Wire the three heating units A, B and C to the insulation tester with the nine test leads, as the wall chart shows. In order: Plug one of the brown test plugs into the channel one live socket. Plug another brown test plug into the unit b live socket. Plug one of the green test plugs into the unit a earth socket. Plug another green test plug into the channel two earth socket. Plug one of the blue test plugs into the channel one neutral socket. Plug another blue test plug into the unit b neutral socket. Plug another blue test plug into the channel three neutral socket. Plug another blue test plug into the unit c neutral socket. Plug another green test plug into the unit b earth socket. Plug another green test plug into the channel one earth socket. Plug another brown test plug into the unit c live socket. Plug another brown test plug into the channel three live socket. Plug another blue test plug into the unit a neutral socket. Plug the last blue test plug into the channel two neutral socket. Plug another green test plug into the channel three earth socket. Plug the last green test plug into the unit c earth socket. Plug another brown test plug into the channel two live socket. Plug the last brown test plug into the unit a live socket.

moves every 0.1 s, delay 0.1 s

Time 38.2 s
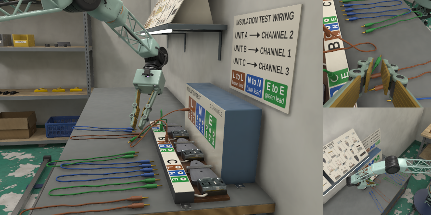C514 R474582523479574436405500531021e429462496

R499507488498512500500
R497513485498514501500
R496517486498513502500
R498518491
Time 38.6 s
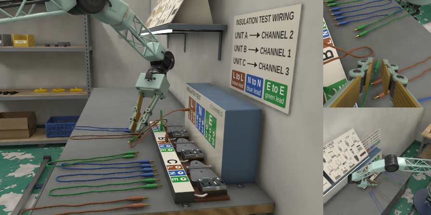C514 R474586518468572439412501547021e433465493

R499515496
R499508499
hold
hold
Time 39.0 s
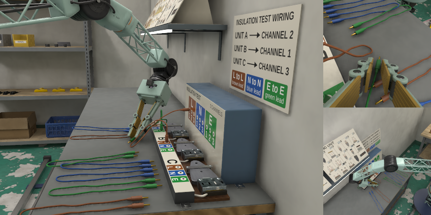C514 R473591516465571439413500550021e436469492

R500499500500501499479
hold
hold
hold
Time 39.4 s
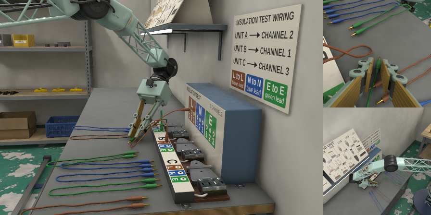C514 R473591516465572440414501551014e436469491

hold
hold
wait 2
R494492500500495501500
R488483500500490501500
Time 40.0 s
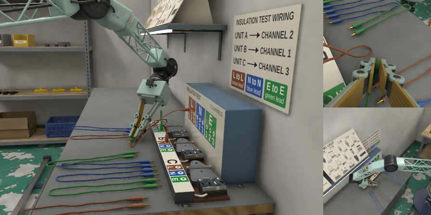C514 R473591516465572440414501551011e436469491

R486475502499482499500
R488473503499474499500
R489474505498469500500
R492475506497468500500
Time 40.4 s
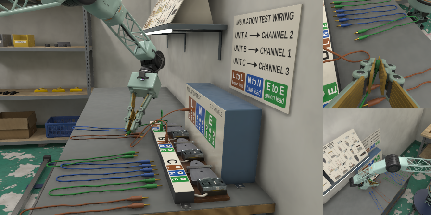C514 R468582517480571433404500528011e426455496

R494476506496468499500
R493476506496467499500
R493476506497467499500
R493476505498468498500
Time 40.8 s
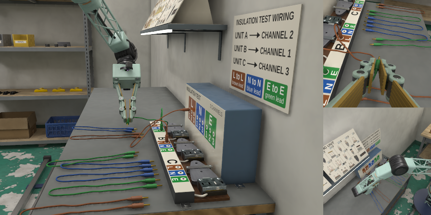C514 R465572519514568428402500480010e407439501

R493476504498468498500
R492476504498468499500
R493476504498468499500
R494476503498469498500
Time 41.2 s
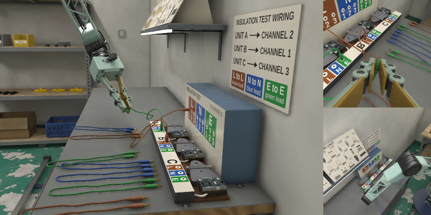C514 R462562520549565441423501437010e389418499

R494477503499471499500
R494479503499473499500
R495484501499479499500
R496490501499486500500
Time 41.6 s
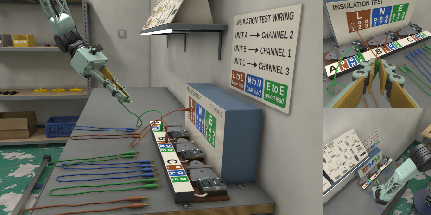C514 R460552522572562468458501409010e377400490

R499496501
hold
hold
hold
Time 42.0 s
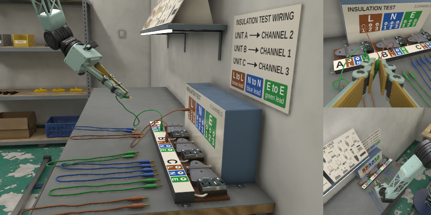C514 R458549522575562477470500405011e374395486

R500499500500499499500
B500495500
B500486500
B500475500
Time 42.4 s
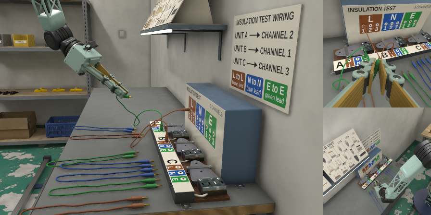C514 R458549522576561477471500404011e374395486

B500465500
B500456500
R500500499 B500449501
R500500499 B500443501
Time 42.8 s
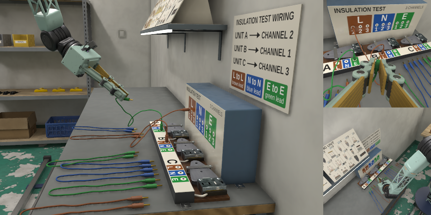C514 R460549507576561476470500404011e376395472

B500440500
B501438500
B501438500
B500440501
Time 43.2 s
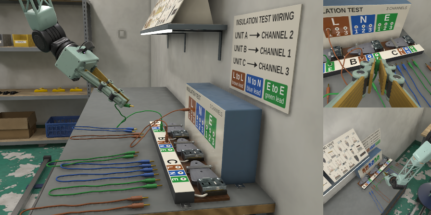C514 R464549482576561477471500404011e380395446

B500443501
B500447500
B500454500
B500462500
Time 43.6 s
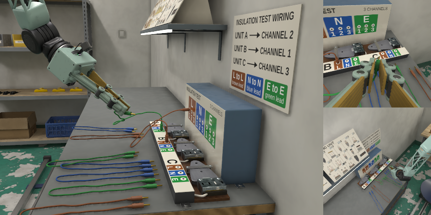C514 R467549457576561477471500404011e383395421

B500472500
B500482500
B500492500
hold
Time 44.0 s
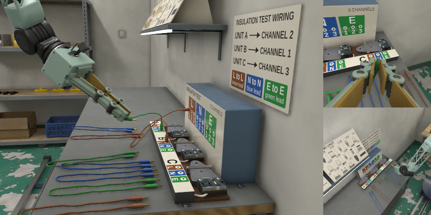C514 R469549443576561478471500404011e385395408

hold
B500500500
R501500500500499500500
R508500501500496500500
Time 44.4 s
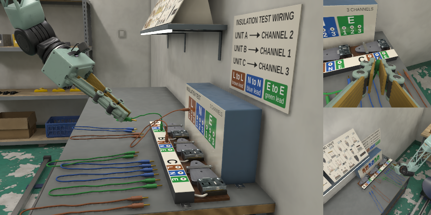C514 R469549443576561477471500404010e385395408

R517500504500492499500
R530501507500486499500
R538501509500480498500
R543501510501478498500
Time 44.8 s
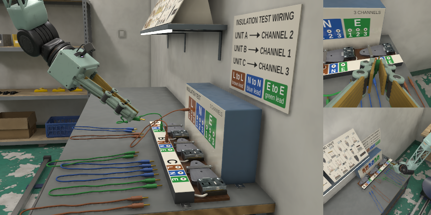C514 R477550445579560485482499402010e389395406

R543501511502478498500
R542504509501480498500
R541509508501482498500
R539515507501487499500
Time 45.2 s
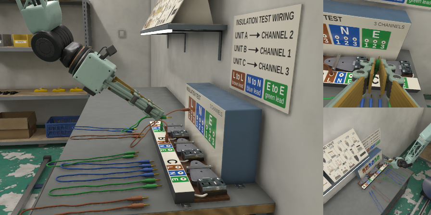C514 R495551449581558509512499401010e403394399

R536518506501492499500
R532521505
R529521505
R526516503501499500500
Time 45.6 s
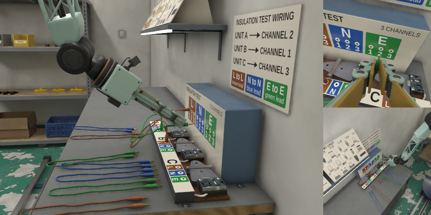C514 R511558452580557519524499403011e416402397

R522508503
R514503501
hold
hold
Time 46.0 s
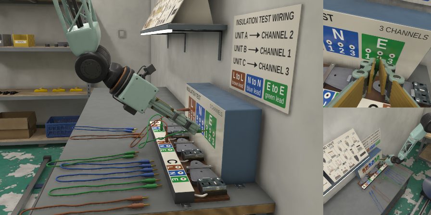C514 R521563454580557520524500403011e423407397

hold
R501501500
R503500501
R505500501
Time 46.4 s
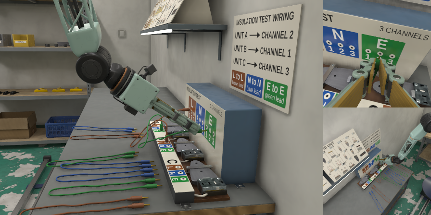C514 R521563454580557520525500403011e424407397

R507500501
R509500501
R510500501
R510500501
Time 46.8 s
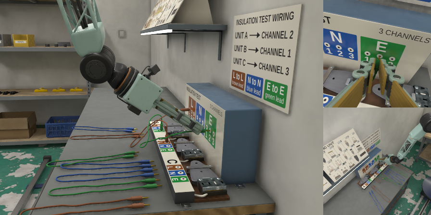C514 R524563454580557520524500403011e425408397

R512500502
R514501502501500499500
R515501503
R515502504
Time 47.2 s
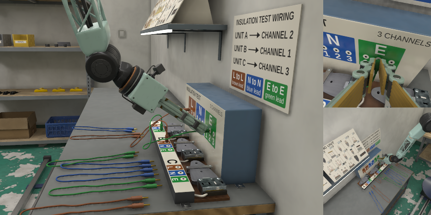C514 R527563454579558520524500403010e427409396

R513502503
R511502503
R505501502
R500500501
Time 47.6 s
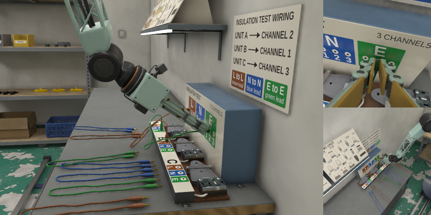C514 R528563455579558520524500403011e427409396

R499499500
hold
hold
R500500500500500500510
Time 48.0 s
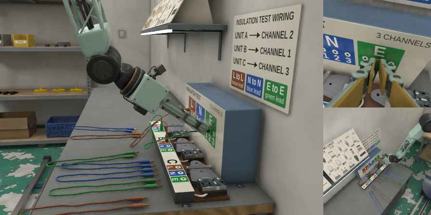C514 R528563454580557520524500403010e427409396

hold
hold
hold
hold
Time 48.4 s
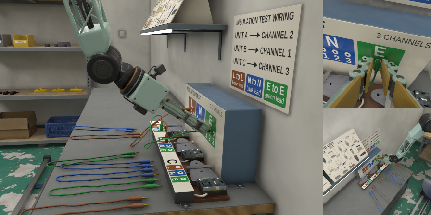C514 R528563454580557520524500403021e427409396

hold
R496496500
R490490498
R481482496
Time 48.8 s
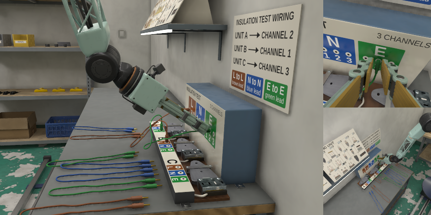C514 R526562454580557520524501403021e426408396

R473478495
R465476495
R458477495
R453484494499501500500
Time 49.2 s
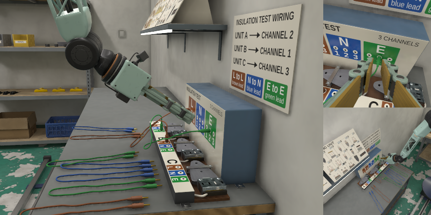C514 R513552452580557521525501403021e418399394

R451495494499502501500
R452508494499503501497
R454520493499504501500
R457528494499505501500
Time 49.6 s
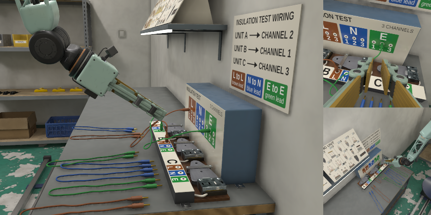C514 R492551449580557519523501403021e405392395

R458532494498505502500
R461534494498504502500
R466538494499504502500
R479541497500503502500
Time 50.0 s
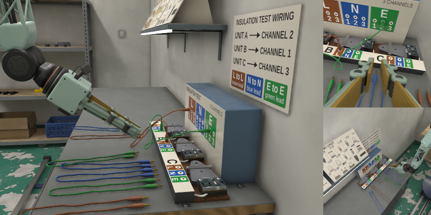C514 R475565446580558514517500402018e396400407

R495542499499503502500
R507538500
R510527501
R508514500
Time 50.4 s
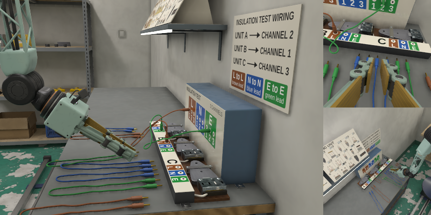C514 R473582446580560511514500401018e397414418

R504505501
hold
hold
hold
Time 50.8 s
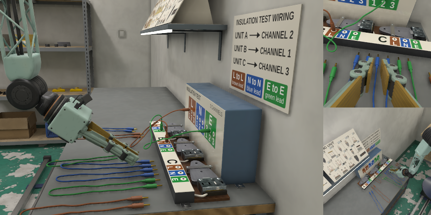C514 R474584446579560511514500401018e399417419

R509501500500500500503
R517503501
R520510502
R516515502
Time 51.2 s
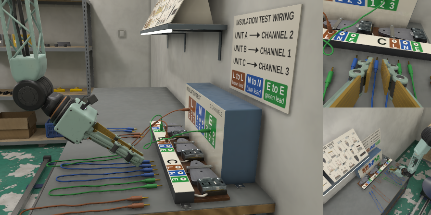C514 R479585447579560511514500401021e402418418

R511516501
R504512500501499500500
R500506500
hold
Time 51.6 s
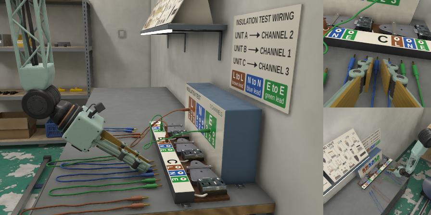C514 R483591447579560511514500401021e407424420

hold
R500501500500500500490
R500501500500500500490
R500501500500500500490
